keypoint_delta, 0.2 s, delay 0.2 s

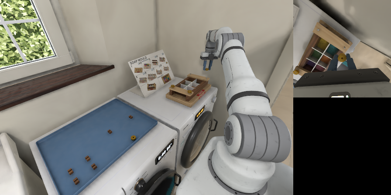R 427 394 962, -1 100 -1, 100 0 -4, 27. Base. Camera 1424, -4 54 84, 100 7 0

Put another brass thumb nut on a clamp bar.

R510526507528500501474499503 B500500500
